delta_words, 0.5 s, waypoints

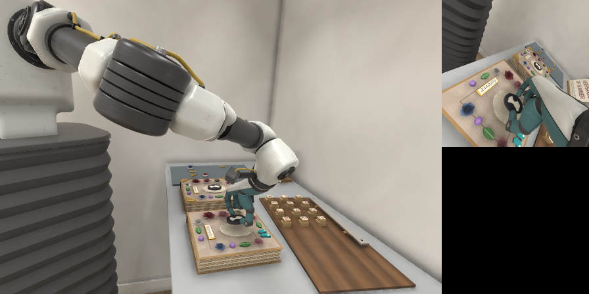R 62 331 562, 0 100 0, -50 0 86, 22, tips 17 22 107, 17 71 108, 7 45 62, -10 42 56, -22 42 51. Base. Camera 398, 1 23 97, 100 -5 0

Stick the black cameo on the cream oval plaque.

R left 1 down 8 near 2 ccw 1 close 15t501508497i502492496m500500500r500500500l500500501 B500500500
